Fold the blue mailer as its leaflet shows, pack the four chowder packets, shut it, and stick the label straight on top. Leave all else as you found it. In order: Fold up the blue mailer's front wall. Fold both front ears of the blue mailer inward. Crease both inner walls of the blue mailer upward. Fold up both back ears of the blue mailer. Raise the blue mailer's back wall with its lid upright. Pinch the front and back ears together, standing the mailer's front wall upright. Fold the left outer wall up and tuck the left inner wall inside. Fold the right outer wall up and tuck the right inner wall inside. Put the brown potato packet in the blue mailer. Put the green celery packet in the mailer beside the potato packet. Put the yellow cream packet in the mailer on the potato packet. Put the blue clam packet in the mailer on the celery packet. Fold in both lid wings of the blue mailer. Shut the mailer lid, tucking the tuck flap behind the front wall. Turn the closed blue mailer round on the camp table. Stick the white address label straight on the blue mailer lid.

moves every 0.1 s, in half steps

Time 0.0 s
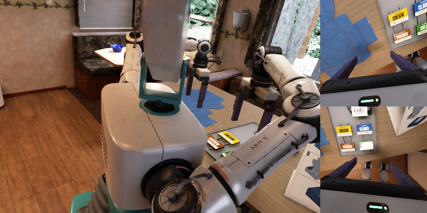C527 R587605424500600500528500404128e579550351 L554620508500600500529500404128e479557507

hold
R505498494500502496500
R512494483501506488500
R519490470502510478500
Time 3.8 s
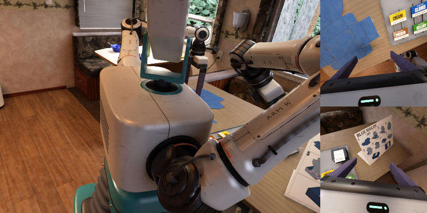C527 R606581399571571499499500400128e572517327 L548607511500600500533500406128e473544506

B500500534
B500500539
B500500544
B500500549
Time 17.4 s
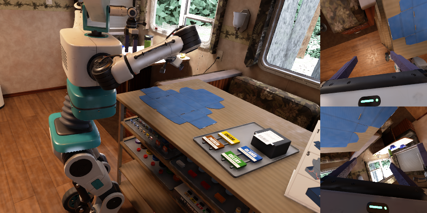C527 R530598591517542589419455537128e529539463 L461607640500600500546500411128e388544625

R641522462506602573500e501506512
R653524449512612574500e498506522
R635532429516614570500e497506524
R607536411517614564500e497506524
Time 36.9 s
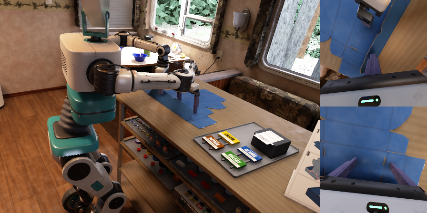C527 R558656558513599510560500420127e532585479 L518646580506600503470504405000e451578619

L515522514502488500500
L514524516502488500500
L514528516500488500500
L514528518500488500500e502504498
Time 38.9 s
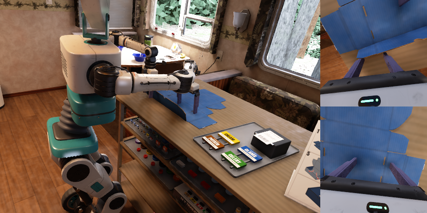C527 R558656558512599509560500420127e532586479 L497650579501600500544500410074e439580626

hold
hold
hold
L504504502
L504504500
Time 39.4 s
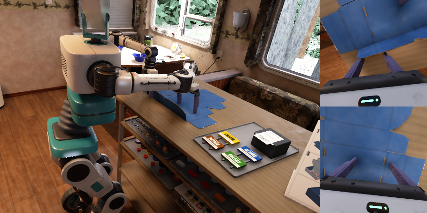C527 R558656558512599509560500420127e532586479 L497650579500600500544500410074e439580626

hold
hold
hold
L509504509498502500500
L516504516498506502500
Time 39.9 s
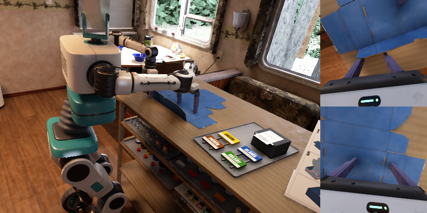C527 R558656558512599510560500420127e532586479 L498650580501600500543500410074e439580626

L515502514500512502500
L513502508500518500500
L515502506500526500500
L517504506500532500500
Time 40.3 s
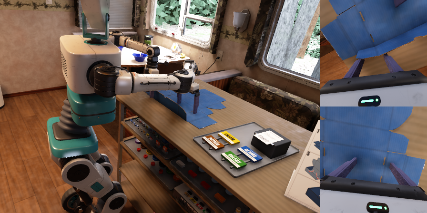C527 R558656558512599510560500420127e532586479 L500650582500600500530500405074e440580626

L519502506500534500500
L520502504500536500500
L518502502500536500500
L518502500500536500478
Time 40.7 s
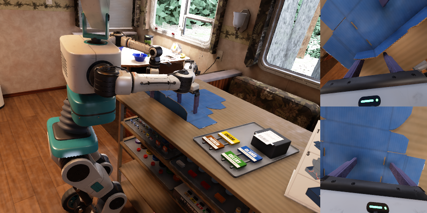C527 R558656558512599509560500420127e532586479 L504650583500600500504500400074e442581625

L519504496500538500500
L517506492500538500500
L515506488498536502500e515496492
L515508488500536502500
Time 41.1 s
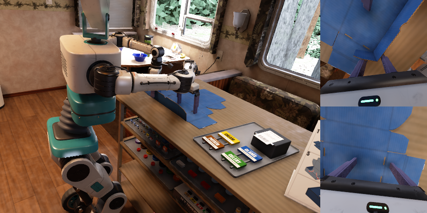C527 R558656558512599509560500420127e532586479 L507650581500600500476500403052e445581623

L517504492500536500500
L515504492500536500500
L515502494500536500500
L515502494500536500500
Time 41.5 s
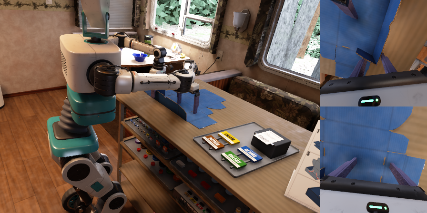C527 R558656558512599510560500420127e532586479 L510650579500600500450500413052e448581622

L515502494500536502500
L513504493500536502500
L513504493498536500500
L513502493498532500500
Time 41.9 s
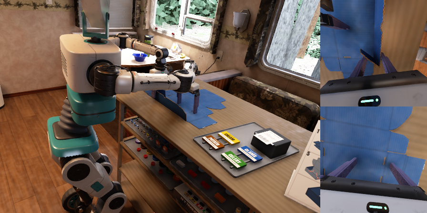C527 R558656558512599509560500420127e532586479 L512650578500600500428500430052e450581620

L511502495500524500500
L508502497500516500500
L504502500500508500500
hold
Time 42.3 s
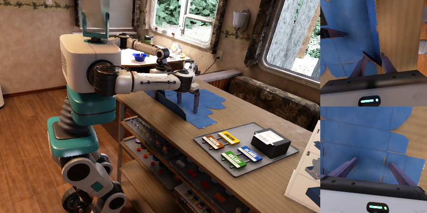C527 R558656558512599509560500420127e532586479 L513650577500600500420500440052e451581619

hold
L504504502500500500490
L504504502500500500490
L504504500498500500490
L502502500498500502490
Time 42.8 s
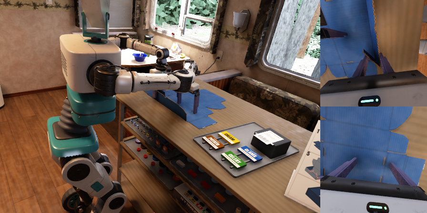C527 R558656558512599510560500420127e532586479 L513650577500600500420500440042e451581619

L502502500500500502490
L504502502500500500490
L504504502500500500490
hold
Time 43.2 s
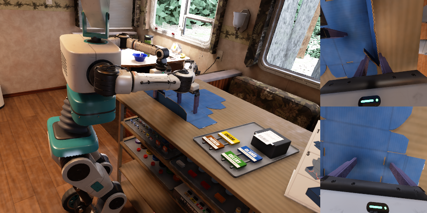C527 R558656558512599509560500420127e532586479 L513650577500600500420500440033e451581619

L502504500500500502467
hold
hold
hold
hold
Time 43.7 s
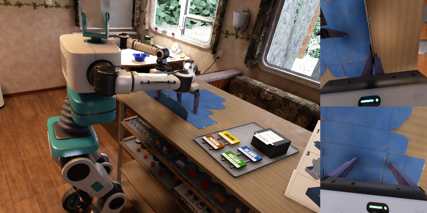C527 R558656558512599510560500420127e532586479 L513650577500600500420500440008e451581619

hold
R497514494 Le500492500
R499488490e505496492
R503450488e505482489 Le500498500
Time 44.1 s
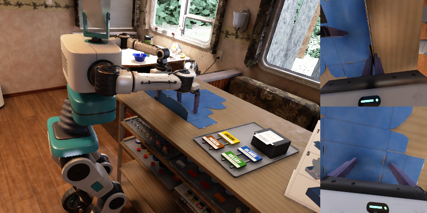C527 R557654557511599508561500421128e532585479 L513650577499600500420499440007e451581619

R507410489e505460489
R504400482e506448483 Le500496500
R492416467498498502460e509458473
R472444445495494506460e514474451
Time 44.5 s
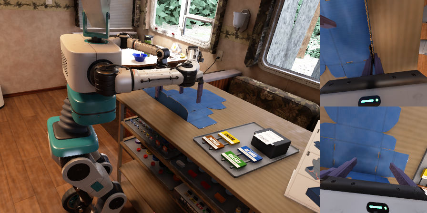C527 R557634551511599508562500422128e534576474 L513650577500600500420500440007e451581619

R454470424493490509460e517486436 Le500498500
R445490413491490511500e516498427
R441500413491490511460e514502429
R443516417491490511473e509510435
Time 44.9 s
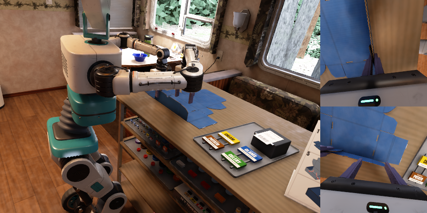C527 R545632533504600504568500427088e538575458 L513650577500600500420500440007e451580619

R450532426491492509500
R469560454493494505500
R488578485498498504500
R498572498
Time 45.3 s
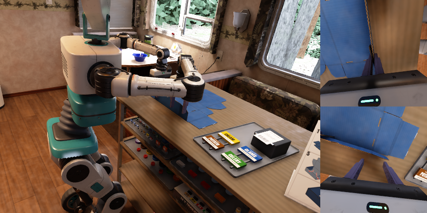C527 R539645525500600501571500429073e538581450 L513650577500600500420500440007e451581619

R502550500
R504526504500492500500
R505508507500482500500
R507502509500472500500
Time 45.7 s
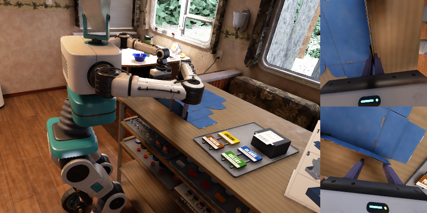C527 R540650526500600500577500436073e538584450 L513650577500600500420500440007e451580619

R509500511500466500500
R511500513500464500500e498492514
R511500513500462500500 Le500500500
R509502513500462500500
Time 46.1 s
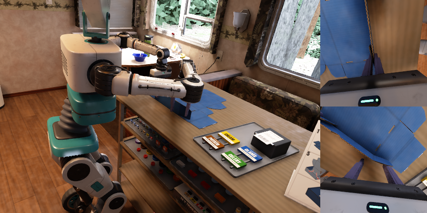C527 R542650528500600500592500460074e538584453 L513650577500600500420500440007e451580619

R504502515500462500478
R502498518500462500500
R500500518500462500500e498492516
R496500518502462500500
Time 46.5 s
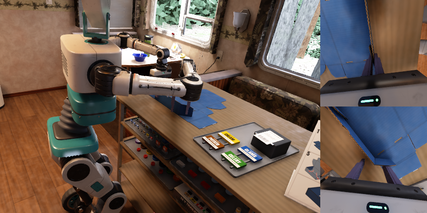C527 R543650532500600500599500488057e538584457 L513650577500600500420500440007e451580619

R494500517502462500500
R494502517500462500500
R494502517500462500500
R494502515500462500500
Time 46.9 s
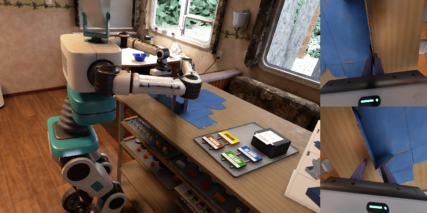C527 R542650535500600500599500517052e538583460 L513650577500600500420500440007e451580619

R494500513500462500500
R494500513500462500500
R494500513500464500500
R496500514500464500500
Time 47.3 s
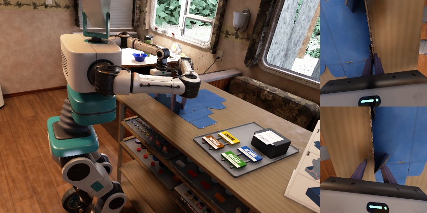C527 R540650538500600500590501544052e537584463 L513650577500600500420500440007e451580619

R497500512502466500500
R497500510502474500500
R497500506500482500500
hold
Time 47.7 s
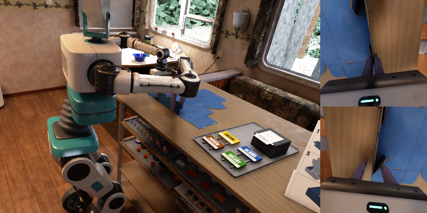C527 R540650540500600500581500559052e537584465 L513650577500600500420500440007e451580619

R500502500500498500500
R502502500500500500460
R502500500500500500460
R500500500500500500460
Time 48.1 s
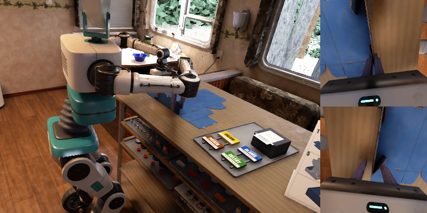C527 R540650540500600500581500559052e537584465 L513650577500600500420500440007e451580619

hold
hold
R500500500500500500467
hold
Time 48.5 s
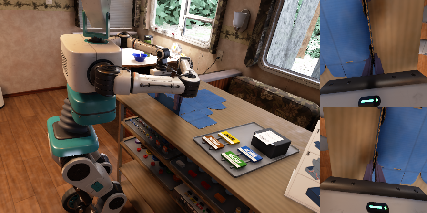C527 R540650540500600500581500559008e537584465 L513650577500600500420500440007e451580619

hold
R500500498
R495500493500500500500 L496502498500504500500
R487500488500504500500e503494488 L493502493500506500500
R476500481500506500500e504494482 L487502488500510500500
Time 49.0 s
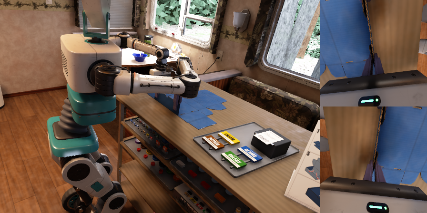C527 R539650539500600500582500557007e537583463 L513650576500600500419500442007e451580619

R469500474500510500500e505498476 L483502486500512502500
R467500472500510502500 L484502484500514502500
R469500474498508502500 L483502486498512502500
R474500481500506502500 L487502490500510502500
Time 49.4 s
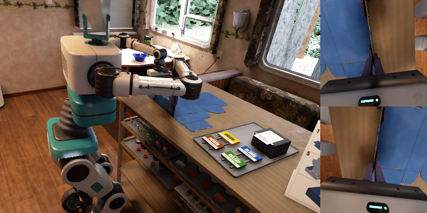C527 R532650533500600500587500549007e538583458 L509650573500600500414500449007e451581620

R481502486500504500540 L491502493500508500540
R491500493500500500540 L494502495500504500540
R496500498500498502540 L498502500500502502540
R500500500498498502540 L500502502498500502540
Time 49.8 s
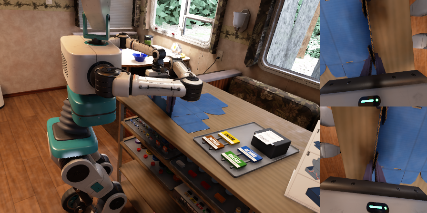C527 R529650531500600501588500547020e538584456 L508650572500600500412500452024e451581620

R502502500498498500532 L500500500498500500528
L500500500500500500500
R500500500
hold
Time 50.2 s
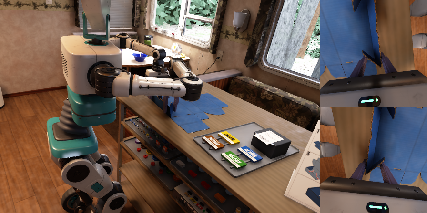C527 R529650531500600500588500547052e538583457 L508650572500600500412500452052e450581620

hold
hold
hold
L500498500
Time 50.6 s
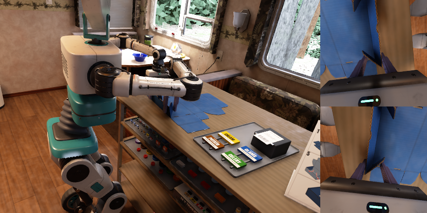C527 R529650531500600500588500548052e538583457 L508650572500600500412500452052e450581620

L498498500
L496498500
hold
hold
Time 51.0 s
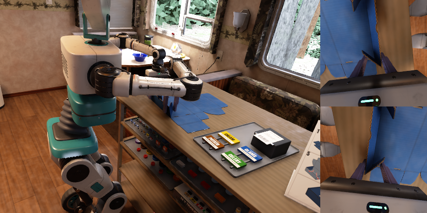C527 R529650531500600500588500548052e538583457 L508650572500600500412500452052e450581620

R512496479 L490496519
R527490457 L481490540e465490522
R537486444502506500500 L473486557500498500500e450488529
R541488442500512500460 L472486567500492500460e446492528
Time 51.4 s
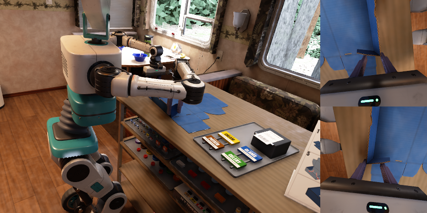C527 R535648522500600501589500545052e538583448 L503648581500600500413500451052e444579624

R537492456498524500460 L482492554500480500460
R531494475500534500460 L494496538500470500460
R528500483500538500500 L499502530500466502460
R528502485500538500500 L501500530500464502473
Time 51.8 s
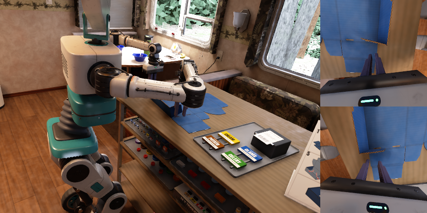C527 R542647516500600500598500521022e538583441 L502647590500600499426499433009e437579627

R526500485500538500467 L503500530502464500500
R526500483500538500500e498494486 L503500528502464500500
R528502481500538500500e498492486 L501500528500464500500
R528502481500538500500 L499502530500464500500e485502504
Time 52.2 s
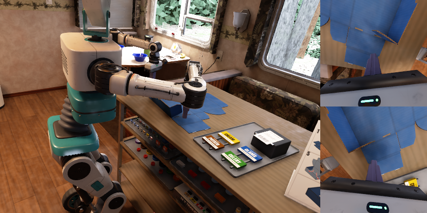C527 R549647512500600500600500492000e538582438 L502647597500600500448499415000e434577628

R528504481500538500500e498502486 L498506532500466500500
R529502479500538500500 L500502532500466500500e485508504
R529500477500538500500e498494484 L498498534500464500500
R529506475500538500500 L494504534500464500500
